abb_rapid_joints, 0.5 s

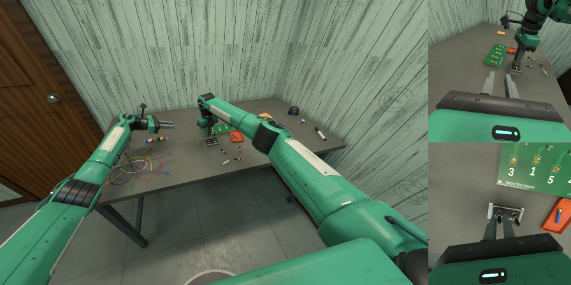R joints 80 7 -74 37 -108 91 5, 804 -124 72, 0 0 -100, 40 -92 0, 15. L joints 63 14 -37 43 -76 68 -75, 841 79 140, 22 -91 -34, -97 -24 -1, 24. Torso joints 592. Camera 140 -17 591, 74 -16 -66, -21 -98 0
T_ROB_R: MoveAbsJ [79.6,7.4,-73.5,37.3,-108.4,90.6,4.5], vmax, fine, tool0;
T_ROB_R: g_MoveTo 15.2;
T_ROB_L: MoveAbsJ [63.1,14.1,-36.9,42.6,-75.9,67.8,-74.8], vmax, fine, tool0;
T_ROB_L: g_MoveTo 23.5;
Set_torso [591.7];

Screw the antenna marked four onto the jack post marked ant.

T_ROB_R: MoveAbsJ [80.5,7.4,-76.4,36.8,-105.5,89.7,-59.1], vmax, fine, tool0;
T_ROB_L: MoveAbsJ [63.0,14.1,-36.9,42.6,-75.9,67.8,-74.9], vmax, fine, tool0;
